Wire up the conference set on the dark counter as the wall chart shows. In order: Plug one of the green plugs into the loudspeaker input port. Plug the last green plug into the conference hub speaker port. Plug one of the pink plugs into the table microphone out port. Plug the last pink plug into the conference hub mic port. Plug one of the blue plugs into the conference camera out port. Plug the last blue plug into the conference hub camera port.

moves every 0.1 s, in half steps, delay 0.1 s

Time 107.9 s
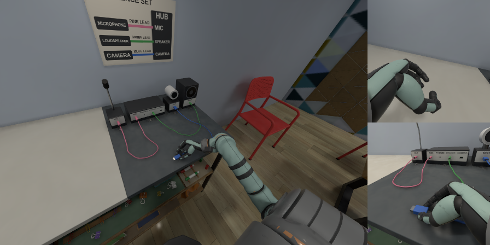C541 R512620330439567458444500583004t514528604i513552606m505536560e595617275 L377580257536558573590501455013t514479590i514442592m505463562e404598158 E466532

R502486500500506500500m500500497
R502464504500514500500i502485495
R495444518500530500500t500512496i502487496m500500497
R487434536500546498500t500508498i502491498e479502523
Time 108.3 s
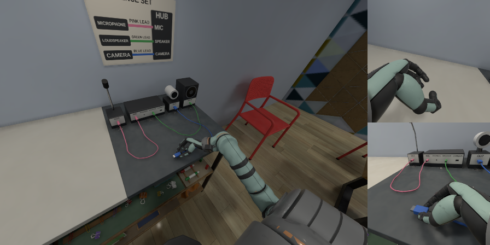C541 R511613332434567466455500589004t513528604i513552606m505536557e595616276 L377580257536558573590501455013t514479590i514442592m505463562e404598158 E466532

R480444551500556500500i501492498m500500497e455514526
R474466563500562502500t500509497i501490497e433524526
R469482571500562500500t501511496i502489496m500501498e413530523
R469490575502562500500t501512496i502487496e397528520
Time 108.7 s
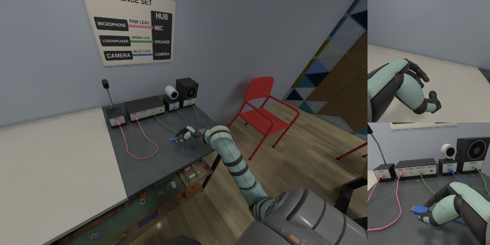C541 R505606347426567497497501600004t513527604i513552606m505537554e582620283 L377580257536558573590501455013t514479590i514442592m505463562e404598158 E466532

R467496575502564500500t501513496i502486496m500501499
R467500575500564500500t501515495i502485495
R467500575500564498500
R465506573502564498500e393490526
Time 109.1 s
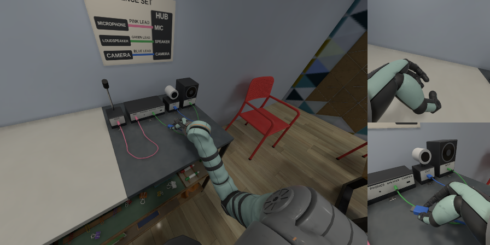C541 R499606365433567532544501590004t513528604i513552606m505538553e557623287 L377580257536558573590501456013t514479590i514442592m505463562e404598158 E466532

R459510575502562498500t502514496e415474541
R457514581500560498500e424458557
R459516575502550500500e432454556
R464518565502538500500e440458544
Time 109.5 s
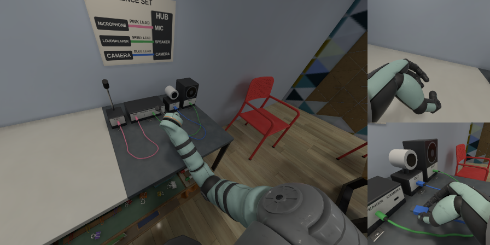C541 R491609384453567557578500563005t513527605i513552606m505538553e541616298 L377580257536558573590500456013t514479590i514442592m505463562e405598157 E466532

R470516549500524498500
R479512533500514498500
R487508520
hold
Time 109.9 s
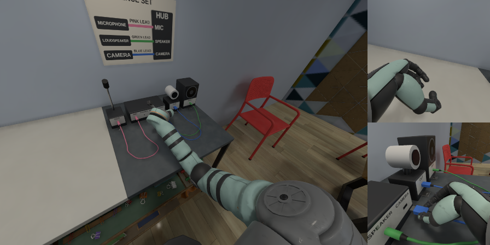C541 R486612392461567563585500553005t513527605i513552606m505538553e533610303 L377580257536558573590501455013t514479590i514442592m505463562e405598157 E466532

Rt500512496i502487496
Rt500508497i501492497
Rt500507498i501493498
Rm500500501
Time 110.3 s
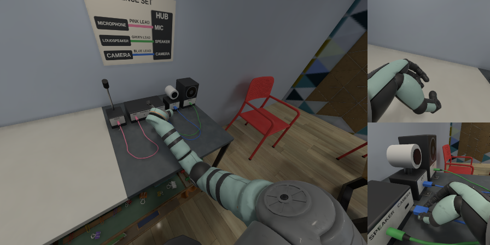C541 R486612393461567563585500553005t513527604i513552606m505538553e533610304 L377580257536558573590500455013t514479590i514442592m505463562e405598157 E466532

hold
R504498502
hold
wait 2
R500494500
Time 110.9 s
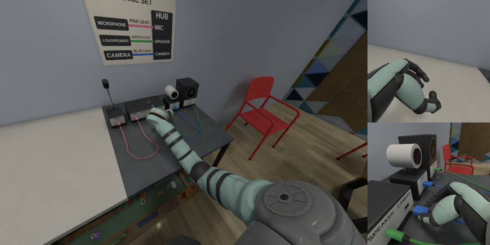C541 R486612393461567563585500553005t513527605i513552606m505538554e533610304 L377580257536558573590501455013t514479590i514442592m505463562e405598157 E466532

R498492504
R496492508
R496494510
R496498508
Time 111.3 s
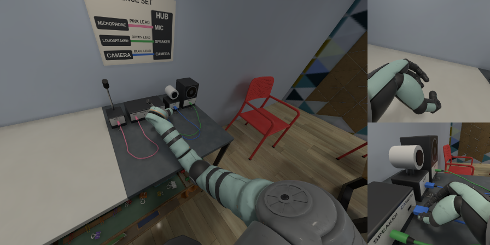C541 R485612395461567563585500553005t513527605i513552606m505538554e532608305 L377580257536558573590501455013t514479590i514442592m505463562e405598157 E466532

R498498506
R500496504
Rt502508498i502491498m500500501
R500498502t502510497i501490497
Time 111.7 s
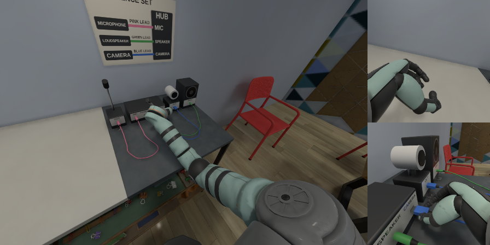C541 R484611396461567563585500553005t512527604i513552606m505538554e531607306 L377580257536558573590501455013t514479590i514442592m505463562e404598158 E466532

Rt503511497i502488496m500500499
Rt503515495i503485494m500500499
Rt504524490i505476489
R500498500500502502500t506533483i507468482
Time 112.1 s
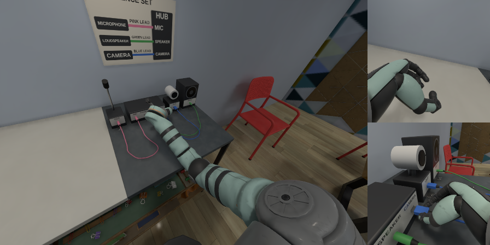C541 R484612396461567563585500553004t512528604i513551605m505538553e531607306 L377580257536558573590501455013t514479590i514442592m505463562e404598158 E466532

R496498502496508508500t506533482
R492496504494514512500i507468482
R492496506492516514500t506532483
R492498508491516516500m500500499
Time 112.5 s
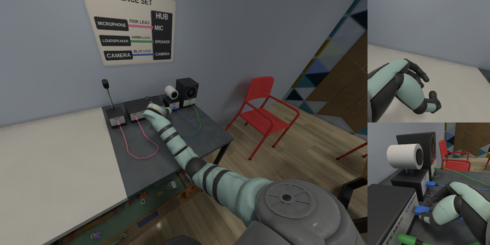C541 R483611396462567564589508545003t511530604i513552606m505538553e526605306 L377580257536558573590501455013t514479590i514442592m505463562e404598158 E466532

R492500510493514516500
R490500512496512514500
R490498514
R490498514498502502500
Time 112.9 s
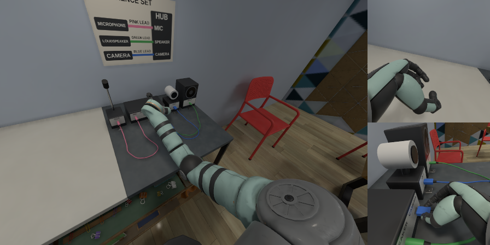C541 R482611398462566565592518536002t507530603i513552606m506538553e522602307 L376580257536558573590501455013t514479590i514442592m505463562e404598158 E466532

R492500510t512531484
hold
hold
R498500500t514530484
R502500496
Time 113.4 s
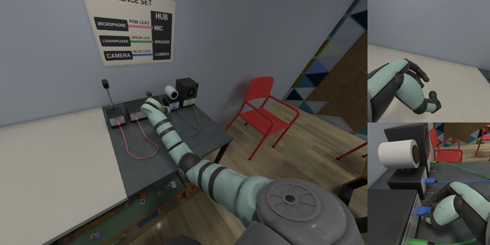C541 R482611398462566564592518536002t508530603i513552606m506538553e522602307 L376580257536558573590501455013t514479590i514442592m505463562e404598158 E466532

R502498494
R504498492
hold
hold
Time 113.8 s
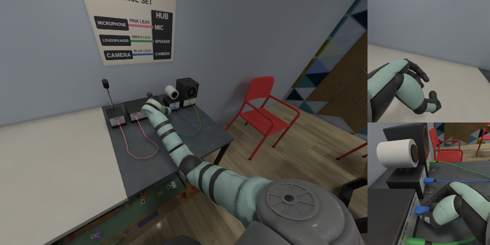C541 R483611397462566564592518536003t511530604i514552606m506538553e523603305 L377580257536558573590500455013t514479590i514442592m505463562e405598157 E466532

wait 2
Rt508525489i504474488
Rt503509497i501491497
Rt500499500i500501500
Rt500499500
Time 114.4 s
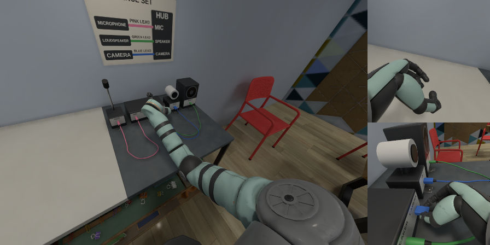C541 R483611397462566564592518536004t511529604i514553606m506538553e523603305 L377580257536558573590500455013t514479590i514442592m505463562e405598157 E466532

Rt500498500i499501500
Rt500498500i499501500
Rt501494500i500505500m500500502
Rt501491500i500509499m500499505
